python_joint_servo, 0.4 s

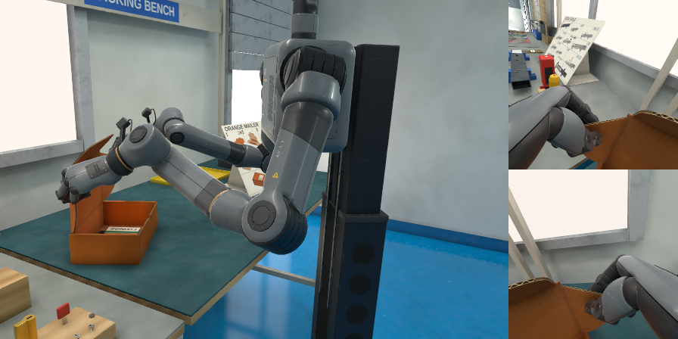R joints -6 19 -14 124 -5 -61 85, 567 -222 1015, 51 49 -71, 70 -71 1, 0, tips 15 40 123, 24 53 126, 6 56 124, -14 43 56. L joints 14 32 -42 117 -11 -68 115, 582 82 1015, 47 -54 -70, -75 -66 0, 0, tips 16 -39 123, 24 -52 125, 6 -55 125, -14 -43 57. Torso joints 748. Base. Camera 276 970 1299, -12 -96 -24, -99 11 4
right.servo_j([-0.097, 0.335, -0.252, 2.158, -0.088, -1.062, 1.487])
right.gripper.move(0.000)
right.move_thumb(0.015, 0.040, 0.123)
right.move_index(0.024, 0.053, 0.126)
right.move_middle(0.006, 0.056, 0.124)
right.move_ring(-0.014, 0.043, 0.056)
left.servo_j([0.237, 0.561, -0.731, 2.049, -0.192, -1.182, 2.015])
left.gripper.move(0.000)
left.move_thumb(0.016, -0.039, 0.123)
left.move_index(0.024, -0.052, 0.125)
left.move_middle(0.006, -0.055, 0.125)
left.move_ring(-0.014, -0.043, 0.057)
torso.move(0.748)
base.move(0.000, 0.000, 0.000)

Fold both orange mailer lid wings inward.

right.servo_j([-0.084, 0.218, -0.420, 2.108, -0.520, -1.236, 1.835])
right.move_thumb(0.021, 0.057, 0.117)
right.move_index(0.023, 0.040, 0.121)
right.move_middle(0.006, 0.046, 0.119)
right.move_ring(-0.013, 0.043, 0.056)
left.servo_j([0.260, 0.344, -0.829, 1.949, -0.480, -1.467, 2.223])
left.move_thumb(0.020, -0.055, 0.117)
left.move_index(0.023, -0.042, 0.120)
left.move_middle(0.006, -0.045, 0.120)
left.move_ring(-0.013, -0.043, 0.057)
torso.move(0.749)
